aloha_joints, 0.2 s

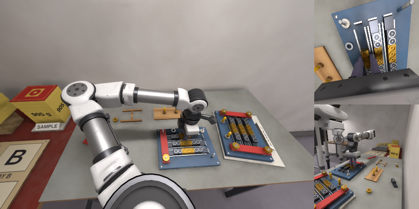R joints -35 100 88 135 81 84 -5, 521 -187 51, 0 0 -100, -100 8 0, 20. Torso joints 608. Base. Camera 250 -12 552, 70 -11 -71, -15 -99 0
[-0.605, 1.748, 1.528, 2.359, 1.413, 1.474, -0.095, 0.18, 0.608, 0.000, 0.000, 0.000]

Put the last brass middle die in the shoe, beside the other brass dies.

[-0.607, 1.740, 1.548, 2.363, 1.434, 1.465, -0.095, 0.11, 0.608, 0.000, 0.000, 0.000]
